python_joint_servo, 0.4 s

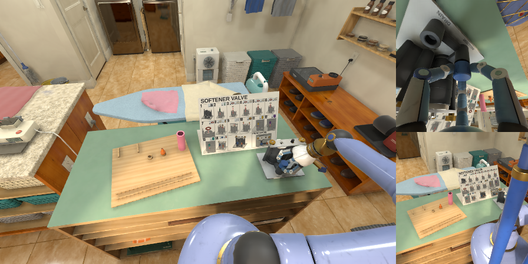R joints 102 69 76 102 -50 60 -121, 405 -308 85, 28 29 -91, -31 93 20, 30, tips 0 -24 146, 21 12 146, -18 10 146. Torso joints 574. Base. Camera 20 139 750, 69 -9 -72, -13 -99 0
arm.servo_j([1.785, 1.201, 1.334, 1.784, -0.868, 1.043, -2.103])
arm.gripper.move(0.030)
arm.move_thumb(0.000, -0.024, 0.146)
arm.move_index(0.021, 0.012, 0.146)
arm.move_middle(-0.018, 0.010, 0.146)
torso.move(0.574)
base.move(0.000, 0.000, 0.000)

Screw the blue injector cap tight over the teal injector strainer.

arm.servo_j([1.795, 0.862, 1.137, 2.078, -0.914, 0.520, -1.254])
arm.gripper.move(0.015)
arm.move_thumb(0.000, -0.011, 0.141)
arm.move_index(0.004, 0.003, 0.138)
arm.move_middle(-0.004, 0.001, 0.138)
